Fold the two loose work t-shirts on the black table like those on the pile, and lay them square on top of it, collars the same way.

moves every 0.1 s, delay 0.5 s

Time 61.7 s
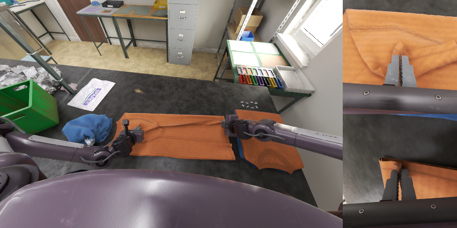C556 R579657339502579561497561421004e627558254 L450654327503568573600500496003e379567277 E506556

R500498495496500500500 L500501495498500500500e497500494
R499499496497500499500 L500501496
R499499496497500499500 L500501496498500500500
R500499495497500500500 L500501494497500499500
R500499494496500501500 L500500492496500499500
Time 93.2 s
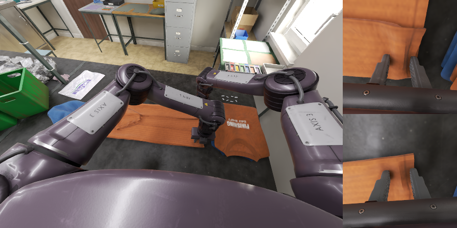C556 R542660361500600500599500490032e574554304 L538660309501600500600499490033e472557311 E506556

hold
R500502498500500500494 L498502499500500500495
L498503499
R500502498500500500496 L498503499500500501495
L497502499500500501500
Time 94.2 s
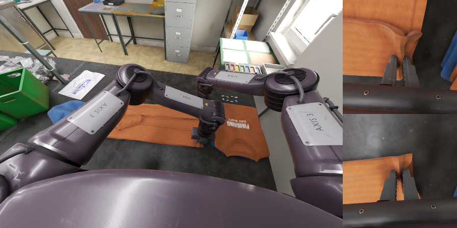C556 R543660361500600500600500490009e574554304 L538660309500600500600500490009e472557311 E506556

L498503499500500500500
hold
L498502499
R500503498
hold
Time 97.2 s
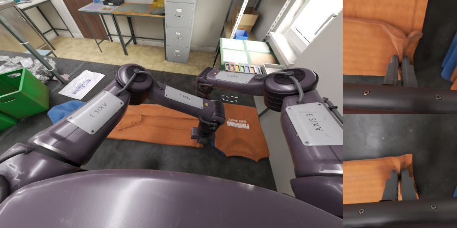C556 R542660361500600500600500490005e574554304 L538660309500600501600500490005e472557311 E506556

hold
R499502498
hold
R499503498
hold
hold
hold
hold
hold
hold
R500502498
hold
hold
R499503498
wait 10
R499502498
R498499498 L496499500
R496495499 L494495500
R493490499 L492491500
R491486499 L491487499
R492485499 L491485500
R493485499 L491486500499500500500
R493486499 L491486500
R492487499 L491487500
R493488499 L492489500
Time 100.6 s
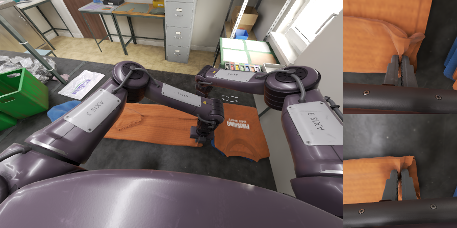C556 R540657361500600500600500490005e573553303 L535657308500600500600500490004e470555311 E506556

R494490499 L494491500
R497494499 L497494499
hold
L499500499
hold
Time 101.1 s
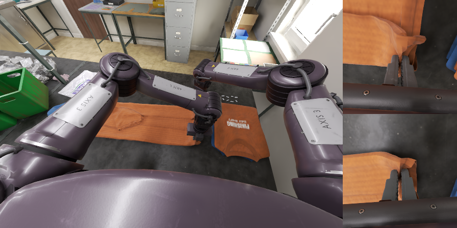C556 R537649361500600500600500490005e573548304 L531649309500600500600500490004e464550314 E506556

R499500498
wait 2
R499499498
hold
R499500498
hold
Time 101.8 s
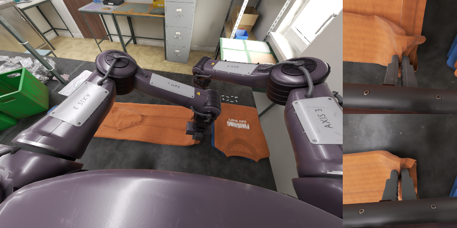C556 R536648361500600499600500490005e572548304 L530648309500600499600500490004e463549314 E506556

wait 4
R501502498 L501503499
R504505498 L504506498
R506509499 L506509498
R507510499501501500500 L507510498
R507511499 L508511497
R508511498 L508511497
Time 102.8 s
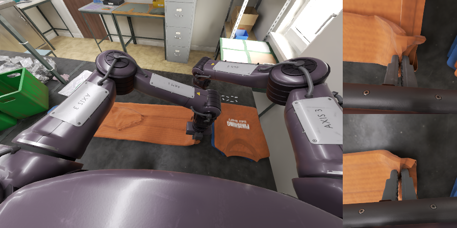C556 R536648361500600500600500490005e573548304 L530648309500600499600500490004e463549314 E506556

R507511498 L508511498501501500500
R506510499 L507511498
R505509499 L506509498
R505507498 L504507499
hold
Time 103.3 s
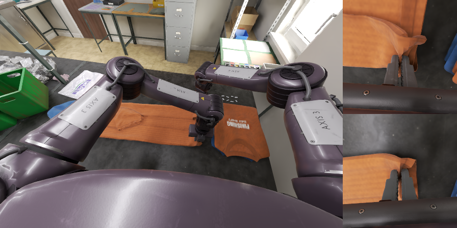C556 R539654361500600500599500489005e574551303 L534654308500600499600500490004e467553313 E506556

R500500499 L500501499
hold
hold
hold
hold
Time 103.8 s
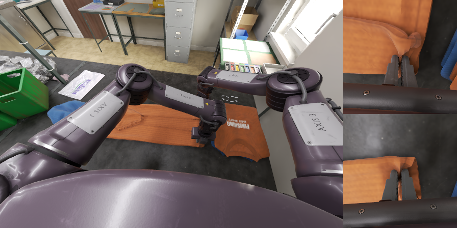C556 R543659361500600500599500489005e575554303 L538659308500600500599500490004e472556311 E506556

hold
R500498499
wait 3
R499500499
hold
hold
L499500499
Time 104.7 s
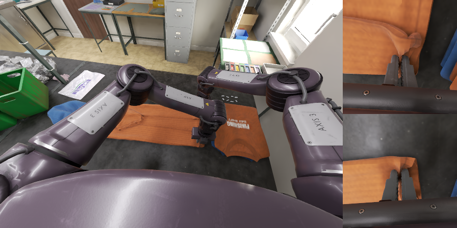C556 R543659361500600500599500489005e575554303 L538659308500600500599500489004e473557311 E506556

R499500499
L499501499
R499500498500500500504 L499501499500500500505
R499499498
hold
R500499499
R500500499 L499499499
hold
R499500499500500500508 L499500499500500500508
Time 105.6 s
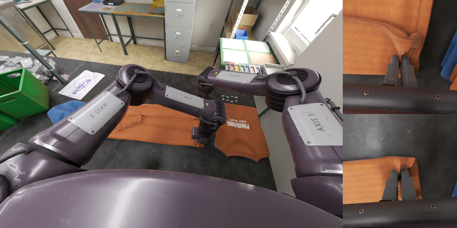C556 R543660361500600500599500489005e575554303 L538660308500600500599500490004e473557311 E506556

hold
R499500498
hold
R499500499500500499508 L499500499500500500508
R499501499
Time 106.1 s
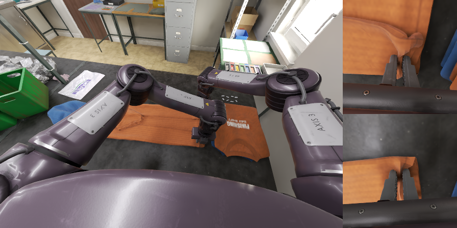C556 R543660361500600500599500489015e575554303 L538659308500600500599500490015e473557311 E506556

hold
hold
R499500499501500500508 L499500499500500500508
hold
R499500498
L499500499
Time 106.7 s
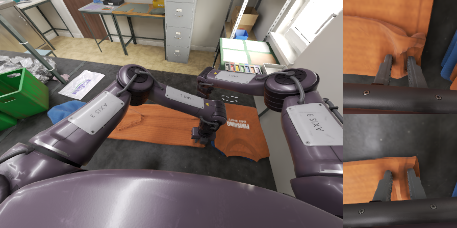C556 R543660361500600500599500489024e574554303 L538660308499600500599501490024e473557311 E506556

hold
hold
hold
hold
hold
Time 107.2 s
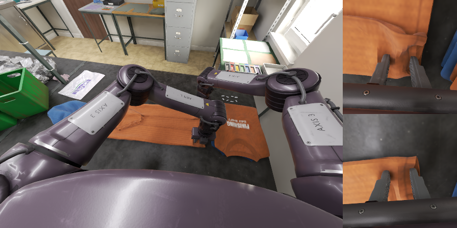C556 R543660361500600501599500489032e575554303 L538660308499600500599501490032e473557311 E506556

hold
hold
hold
hold
hold
hold
L499501499
L499500499
hold
hold
hold
hold
hold
L499501499
L499500499
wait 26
R499500499500500500508 L499500499500500500507
hold
hold
hold
hold
L499499499
R499499499500500500507 L499499499500500499507
hold
R499500499
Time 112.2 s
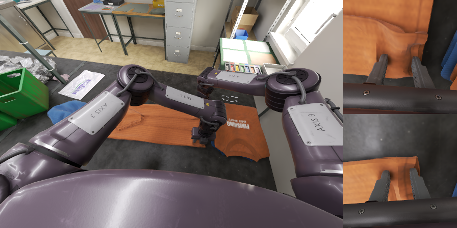C556 R543660361500600501599500489035e575554303 L538660308499600500599501490039e473557311 E506556

L499500500
hold
hold
hold
L499501499
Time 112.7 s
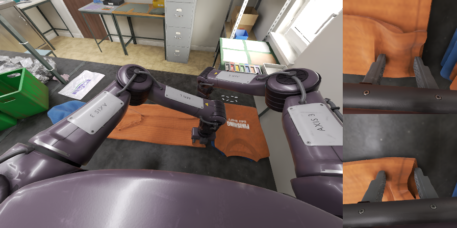C556 R543660361500600501599500489046e575554303 L538660308500600500599500490046e472557311 E506556

hold
hold
hold
hold
hold
R499501498
hold
R499500499
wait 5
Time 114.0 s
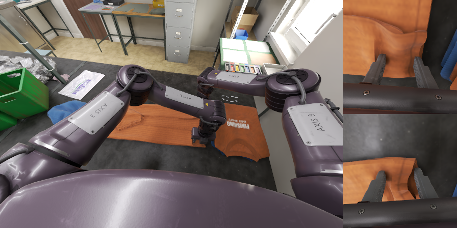C556 R543660361500600501599500489046e575554303 L538660308500600500599500490046e472557311 E506556

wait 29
R500499498500500500503 L499500499500500500504
R500497498
R499498499
hold
R499500499
hold
hold
hold
hold
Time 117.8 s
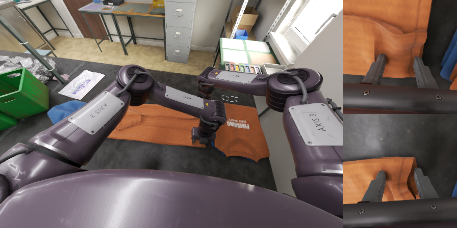C556 R543660361500600501599500489046e575554303 L538660308500600500599500490049e472557311 E506556

hold
R499496498 L498496500
R499492498500499500500 L498492500
R499489499 L498490499
R499488499499500500500 L498488499
R500488500 L498488497
R499488503 L499488495
R500489506 L499490492
R500490508 L498491489
